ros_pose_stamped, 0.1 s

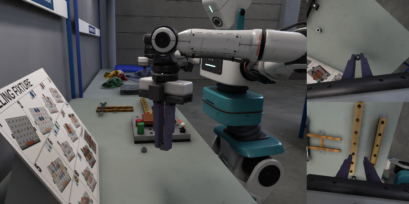R 352 -304 128, 0 0 -100, -100 7 0, 39. L 441 399 118, 0 1 -100, -66 75 0, 16. Base. Camera 575 950 372, -18 -95 -25, -98 19 2
right_pose: {position: {x: 0.3520, y: -0.3039, z: 0.1280}, orientation: {x: 0.683, y: -0.731, z: 0.002, w: 0.000}}
right_gripper: {position: 0.0394}
left_pose: {position: {x: 0.4406, y: 0.3994, z: 0.1184}, orientation: {x: -0.353, y: 0.936, z: 0.003, w: 0.002}}
left_gripper: {position: 0.0163}
base: {forward: 0.0000, left: 0.0000, turn_left: 0.000}

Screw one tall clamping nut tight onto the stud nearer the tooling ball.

right_pose: {position: {x: 0.3520, y: -0.3040, z: 0.1278}, orientation: {x: 0.683, y: -0.730, z: 0.001, w: 0.001}}
left_pose: {position: {x: 0.4289, y: 0.3396, z: 0.1277}, orientation: {x: -0.413, y: 0.911, z: 0.000, w: -0.003}}
left_gripper: {position: 0.0001}
